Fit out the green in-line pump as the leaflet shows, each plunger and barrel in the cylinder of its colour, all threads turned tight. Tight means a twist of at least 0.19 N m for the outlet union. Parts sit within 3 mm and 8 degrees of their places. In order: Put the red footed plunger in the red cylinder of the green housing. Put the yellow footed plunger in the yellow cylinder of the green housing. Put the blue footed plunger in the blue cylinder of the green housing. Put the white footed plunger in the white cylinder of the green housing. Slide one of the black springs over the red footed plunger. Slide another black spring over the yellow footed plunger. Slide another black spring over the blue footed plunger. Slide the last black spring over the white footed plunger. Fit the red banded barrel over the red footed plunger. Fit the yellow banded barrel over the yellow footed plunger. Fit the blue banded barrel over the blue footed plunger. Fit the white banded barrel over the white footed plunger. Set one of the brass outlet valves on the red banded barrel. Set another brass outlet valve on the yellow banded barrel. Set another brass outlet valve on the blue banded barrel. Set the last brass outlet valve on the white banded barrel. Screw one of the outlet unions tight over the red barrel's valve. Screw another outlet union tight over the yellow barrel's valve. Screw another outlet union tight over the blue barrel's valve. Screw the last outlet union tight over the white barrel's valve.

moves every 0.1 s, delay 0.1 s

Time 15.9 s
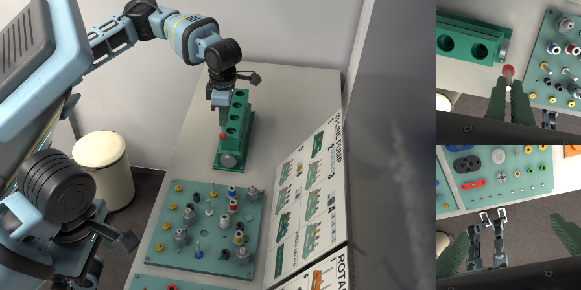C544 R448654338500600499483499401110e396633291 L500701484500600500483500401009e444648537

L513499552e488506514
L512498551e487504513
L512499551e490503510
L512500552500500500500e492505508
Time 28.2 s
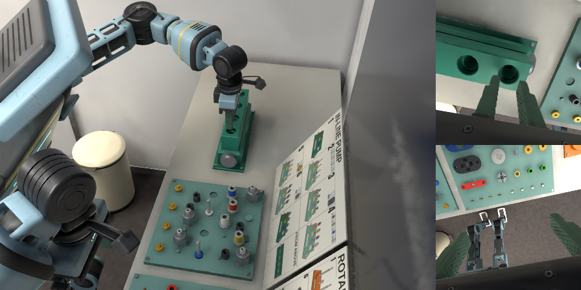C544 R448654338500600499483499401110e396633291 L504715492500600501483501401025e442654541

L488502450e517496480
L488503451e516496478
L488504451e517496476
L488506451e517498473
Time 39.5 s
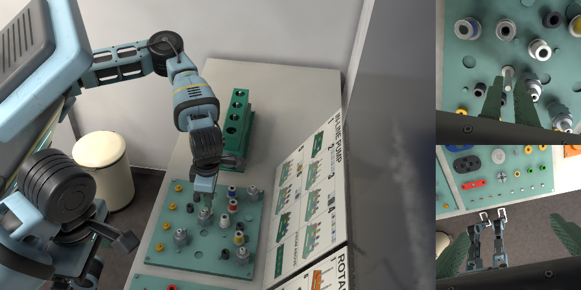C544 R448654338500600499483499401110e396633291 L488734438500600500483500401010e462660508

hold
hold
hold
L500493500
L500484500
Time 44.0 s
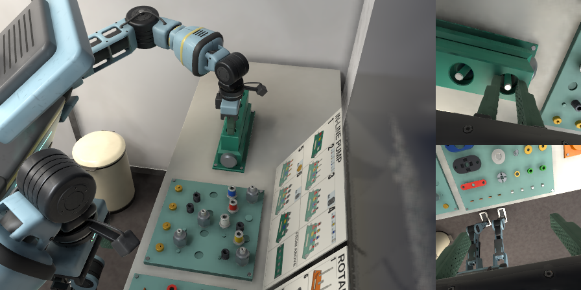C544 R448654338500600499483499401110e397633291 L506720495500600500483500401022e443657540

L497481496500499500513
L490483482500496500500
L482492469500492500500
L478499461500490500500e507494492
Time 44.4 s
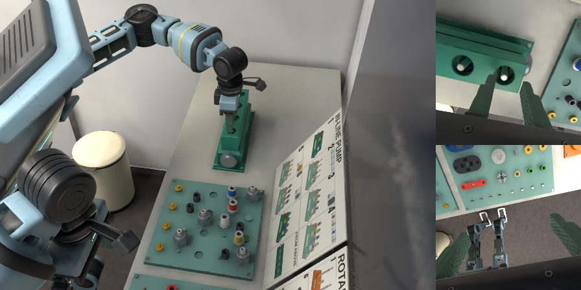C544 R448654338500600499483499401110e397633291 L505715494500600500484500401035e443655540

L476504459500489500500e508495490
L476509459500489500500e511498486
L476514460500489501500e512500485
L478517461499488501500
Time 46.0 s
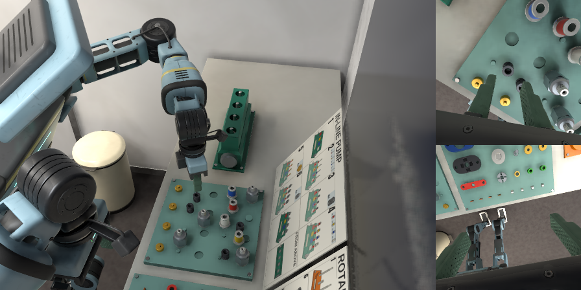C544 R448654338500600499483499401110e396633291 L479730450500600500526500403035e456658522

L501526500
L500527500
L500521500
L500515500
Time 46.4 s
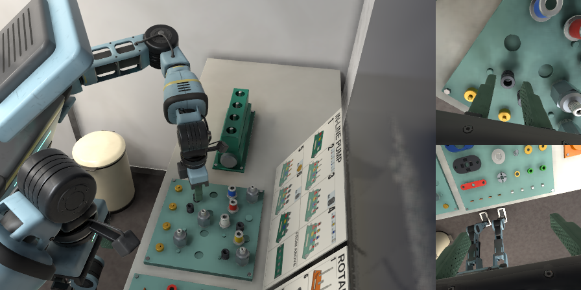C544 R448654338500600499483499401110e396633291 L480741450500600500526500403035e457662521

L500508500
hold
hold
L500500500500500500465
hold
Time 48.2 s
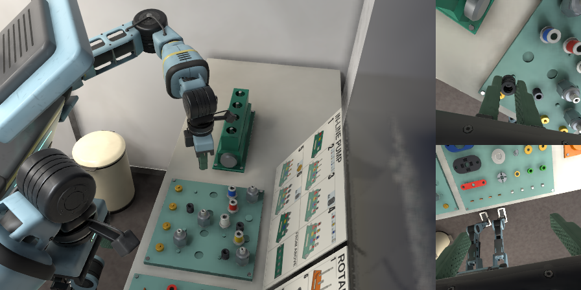C544 R448654338500600499483499401110e396633291 L485722465500600499518499402019e449655533

L517477546501506500500
L518485548501506500500
L519490550500507500500
L520494551500507500500e484500514
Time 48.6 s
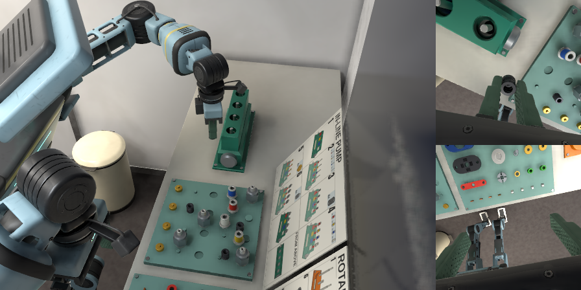C544 R448654338500600499483499401110e396633291 L493712485500600500508500400019e441654542

L520496551501506499500
L520497551501506499500
L519498551500507500500
L519498551500507500500
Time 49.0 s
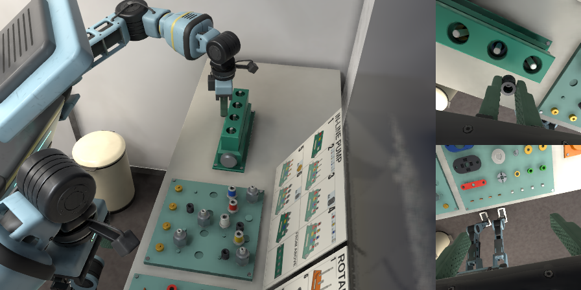C544 R448654338500600499483499401110e396633291 L502710507500600500498500400019e435655547

L520498551501507499500
L519497549501506499500e502499498
L517498546501506499500e505498496
L514498537501505499500e507499494
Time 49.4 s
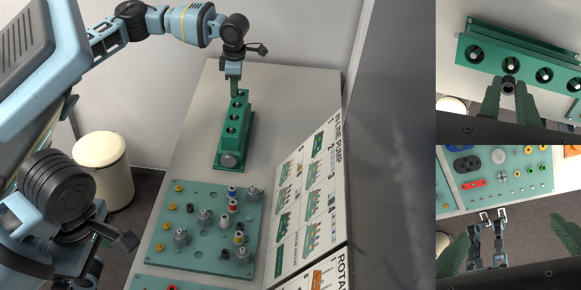C544 R448654338500600499483499401110e396633291 L510709529500600499489499401019e434656548

L511500526501504500500e507500495
L506499513e504499496
hold
hold
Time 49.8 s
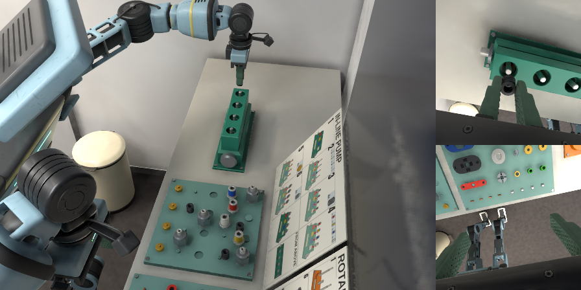C544 R448654338500600499483499401110e396633291 L514708541500600500483500401019e437656546

hold
L501509499
L502517499501500500500
L501518499
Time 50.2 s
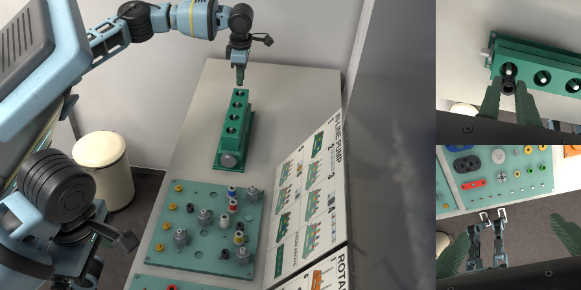C544 R448654338500600499483499401110e396633291 L514710541500600500483500401019e437656546

L501513499
L500511500
L500511500
L500512500
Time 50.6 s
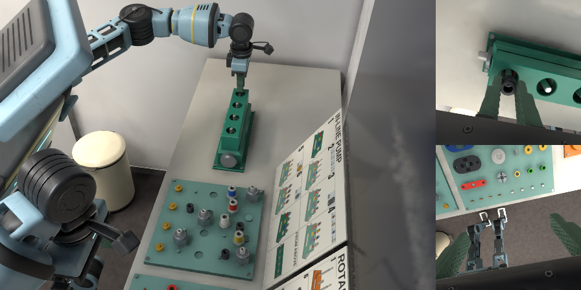C544 R448654338500600499483499401110e396633291 L515716541500600501483501401019e437658546

L500510500
L500506500
L500502500501500500514
hold
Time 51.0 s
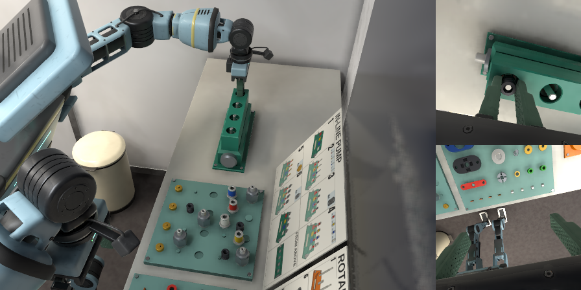C544 R448654338500600499483499401110e396633291 L515720541500600501483501401019e437660546

L500500500500500500500
hold
hold
hold
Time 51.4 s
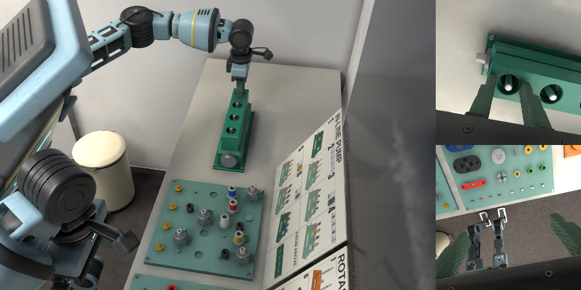C544 R448654338500600499483499401110e396633291 L515720541500600502483502401033e437660546

L498489496
L496480490
L491482476e493491505
L485491461e492493506
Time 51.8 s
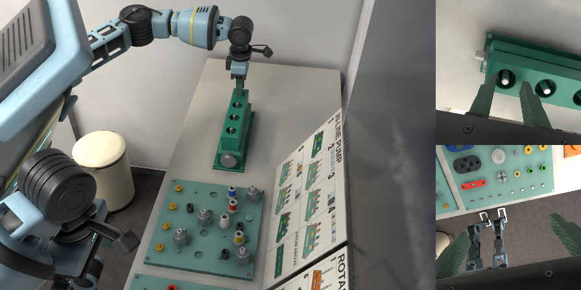C544 R448654338500600499483499401110e396633291 L514716539500600502483502401033e437659547

L481497453e494497505
L480500450e497498502
L480501450e501499499
L481501449e505499496
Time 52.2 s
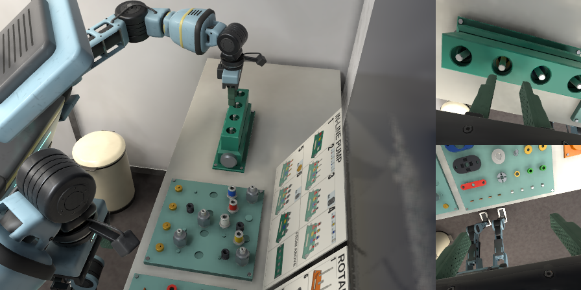C544 R448654338500600499483499401110e396633291 L507714520501600502483502401033e434656548

L480501449499500501500e508498494
L480500449e509496492
L480502450e512496489
L481504450e515497486
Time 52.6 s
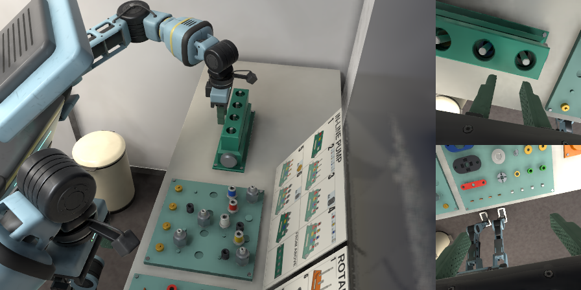C544 R448654338500600499483499401110e396633291 L498714498500600501483502401033e437655546

L481507451e516497484
L481509451e517498482
L481513452e519499478
L482516452e519501477
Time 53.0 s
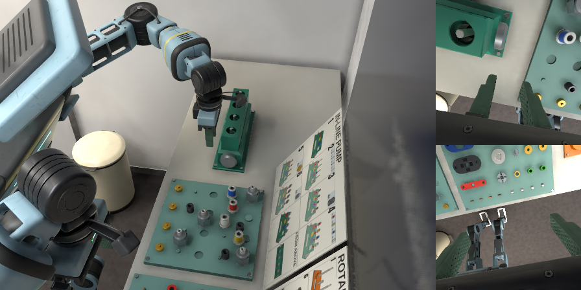C544 R448654338500600499483499401110e396633291 L490717477500600501483501401033e444654539

L482516453499500500500e520501473
L482517453
L483517455
L484515458
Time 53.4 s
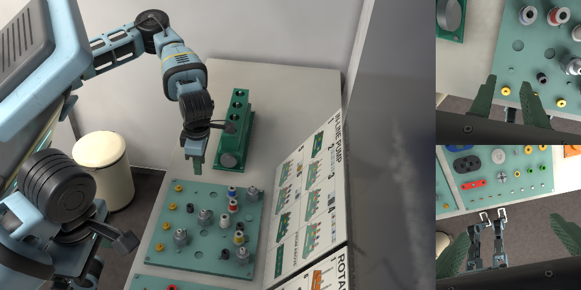C544 R448654338500600499483499401110e396633291 L481724456500600501483501401033e453655527

L487512466
L491509476
L495504488
L498501496
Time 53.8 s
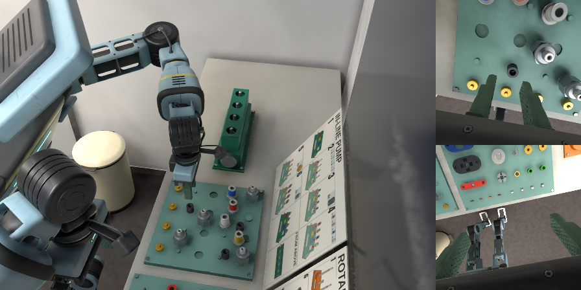C544 R448654338500600499483499401110e396633291 L476729441500600500483500401033e459657515

L500500500
hold
L500502500
L500511500e501502498
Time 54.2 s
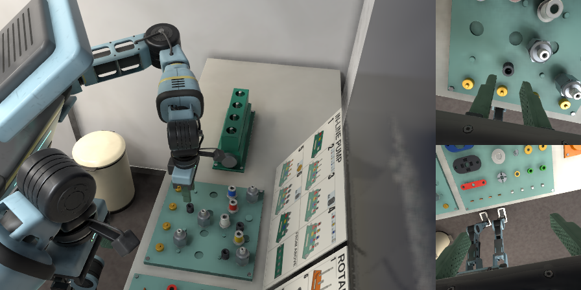C544 R448654338500600499483499401110e396633291 L475729440500600500483500401033e459658515

L501520500
L501526500
L500527500
L500522500
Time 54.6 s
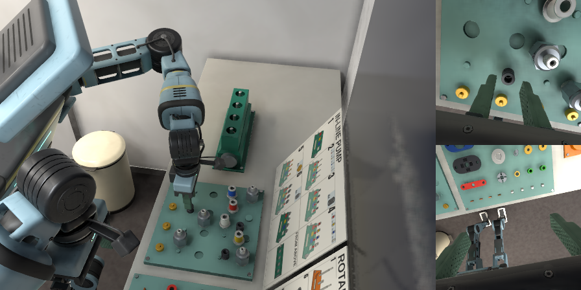C544 R448654338500600499483499401110e396633291 L475738440500600500483500401033e460661514

L500514500
L500507500
hold
hold
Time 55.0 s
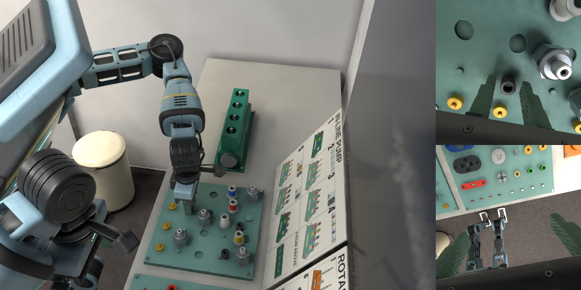C544 R448654338500600499483499401110e396633291 L475744440500600500483500401033e461665513

L500500501500500500467
hold
L500500500
hold
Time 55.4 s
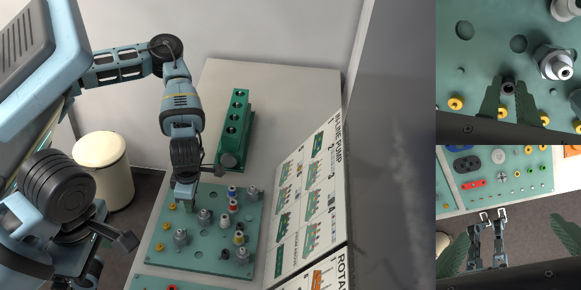C544 R448654338500600499483499401110e396633291 L475744440500600500483500401019e460665513

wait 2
L500492500
L500483500
L500470500e498481503
L500461502
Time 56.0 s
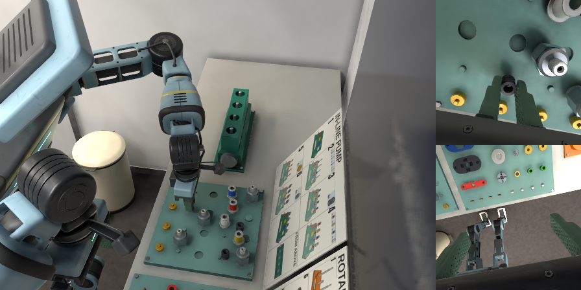C544 R448654338500600499483499401110e396633291 L475740440500600500483500401019e460663514

L504458512
L510463525
L516471537
L519480545e481493533
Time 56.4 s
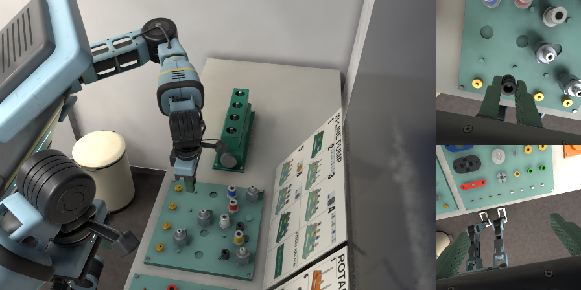C544 R448654338500600499483499401110e396633291 L477724446500600500483500401019e457655520

L520483548e480494532
L520484548500500500500e479497530
L520486548e479499527
L521487549
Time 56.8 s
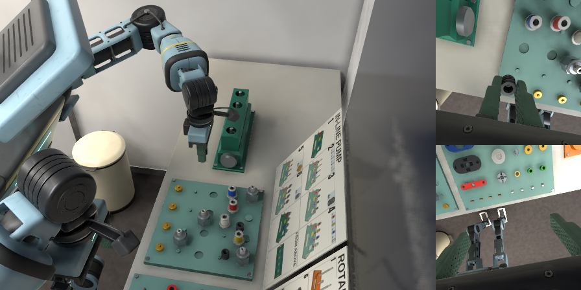C544 R448654338500600499483499401110e396633291 L486716466500600500483500401019e448653533

L521490550
L521492550
L521495550
L521496550e488501511
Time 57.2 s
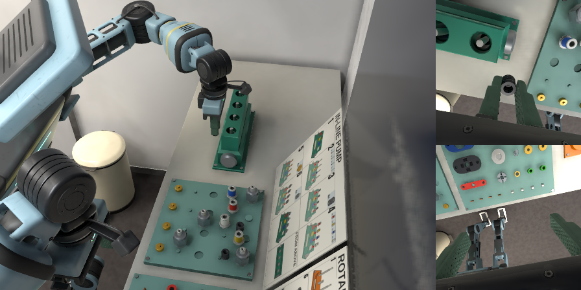C544 R448654338500600499483499401110e396633291 L495711487500600500483500401019e440654543

L521497550e491499508
L522496549
L521498548
L519497545
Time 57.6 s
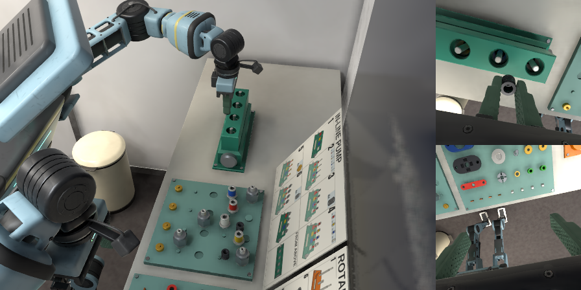C544 R448654338500600499483499401110e396633291 L504709509500600500483500401019e436655546

L515498536
L511498526
L506499513
hold
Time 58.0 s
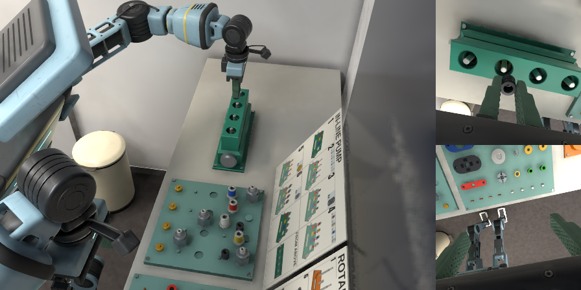C544 R448654338500600499483499401110e396633291 L511708525500600500483500401019e437656546

hold
L500500500
L500501500
L501509499
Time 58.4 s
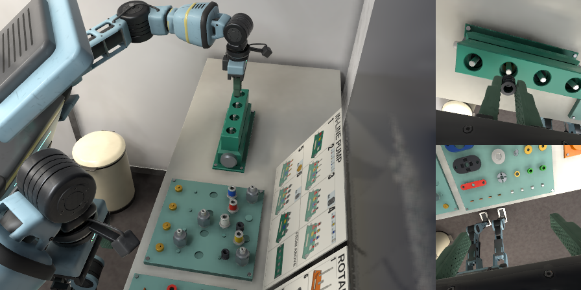C544 R448654338500600499483499401110e396633291 L512708526500600500483500401019e437656546

L501516498
L501517499e501501500
L500514500e500501500
L500511500
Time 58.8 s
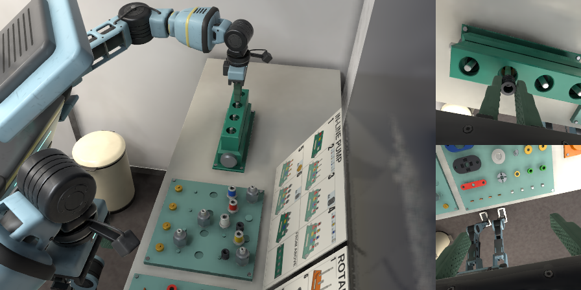C544 R448654338500600499483499401110e396633291 L512714526500600500483500401019e437657546

L500511500
L500511500
L500510500
L500506500
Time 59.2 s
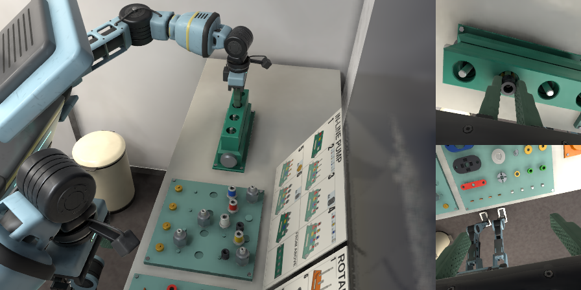C544 R448654338500600499483499401110e396633291 L512719526500600500483500401019e437658546

L500502500500500500514
hold
hold
hold
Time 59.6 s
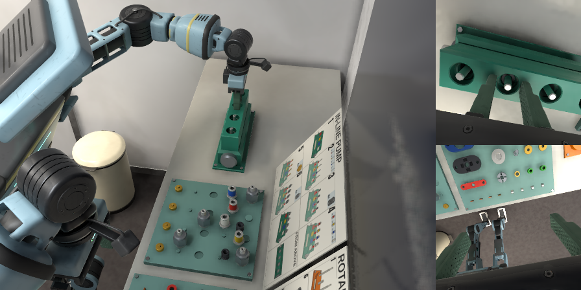C544 R448654338500600499483499401110e396633291 L512720526500600500483500401033e437659546

hold
hold
L500488498
L499478493
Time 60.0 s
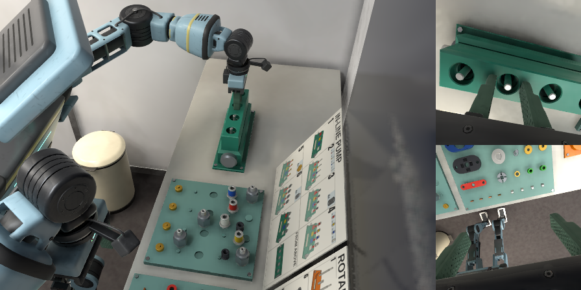C544 R448654338500600499483499401110e396633291 L512720525500600500483500401033e437659546

L497482475
L495493457
L495499447e511494489
L495500445e514493485
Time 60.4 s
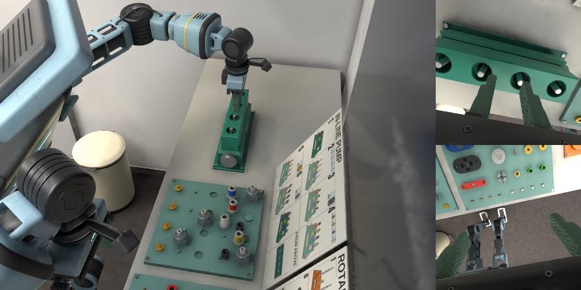C544 R448654338500600499483499401110e396633291 L510714512500600500483500401033e439657545

L494500445e515495483
L494500445e516496481
L494502445e518495478
L494504445
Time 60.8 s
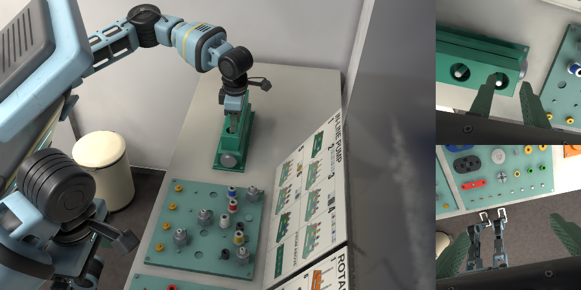C544 R448654338500600499483499401110e396633291 L508714489500600500483500401033e445654537

L495505446
L495506446
L494509446e518500468
L494510446e518499464
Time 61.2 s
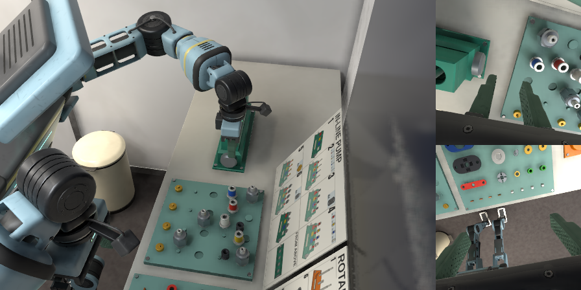C544 R448654338500600499483499401110e397633291 L505717465500600500483500401033e454654525

L495511446
L495512446
L495511446
L494511447e511504457
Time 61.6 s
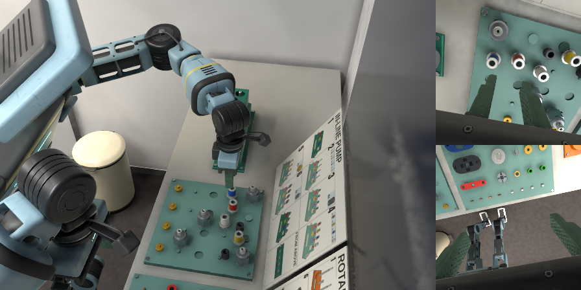C544 R448654338500600499483499401110e396633291 L503721441500600500483500401033e461655509

L494511447e509504454
L495511446e506507453
L495511448e504510452
L496510452e500508456
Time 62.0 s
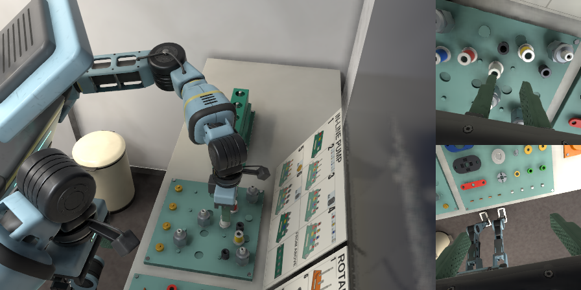C544 R448654338500600499483499401110e396633291 L500726418500600500483500401033e465658489

L496509462
L497506473
L499502486
L500501495
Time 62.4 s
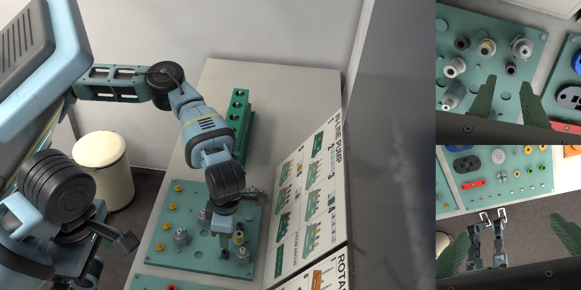C544 R448654338500600499483499401110e396633291 L499729403500600500483500401033e465661473

L500500500
hold
L500501501
L500511500
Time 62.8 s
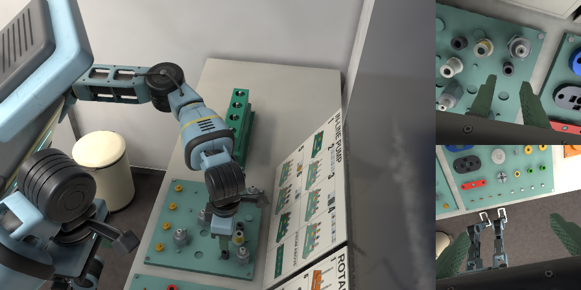C544 R448654338500600499483499401110e396633291 L499730403500600500483500401033e465661472

L501521500
L501527500
L501527500
L500522500e500509495
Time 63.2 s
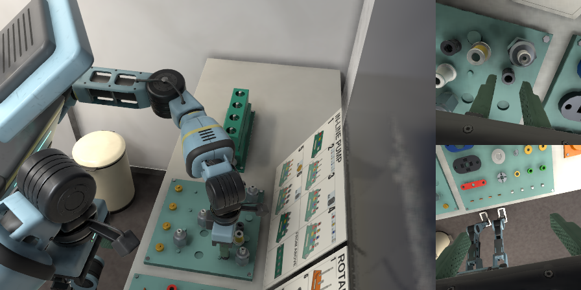C544 R448654338500600499483499401110e396633291 L499739403500600500483500401033e465666471

L500515499
L500507500
hold
hold
